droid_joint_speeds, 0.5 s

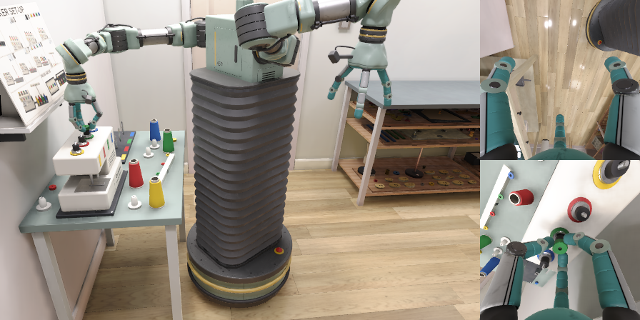R joints 88 22 -89 68 123 -108 113, 609 -145 253, 0 0 -100, 85 -53 0, 23, tips 0 -19 146, 20 4 146, -13 14 145. L joints 106 24 65 110 24 127 85, 164 587 440, 0 0 -100, 0 -100 0, 142, tips 0 82 147, 71 -41 147, -71 -41 147. Torso joints 403. Base. Camera 956 997 698, -61 -65 -46, -74 67 3

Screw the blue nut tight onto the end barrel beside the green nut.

[0.00, 0.00, 0.00, 0.00, 0.00, 0.00, 0.00, 0.76, 0.000, -0.010, 0.001, 0.002, 0.015, 0.002, -0.012, -0.001, 0.001, 0.00, 0.00, 0.00, 0.00, 0.00, 0.00, 0.00, 0.00, 0.000, 0.000, 0.000, 0.000, 0.000, 0.000, 0.000, 0.000, 0.000, 0.000, 0.000, 0.000, 0.000]
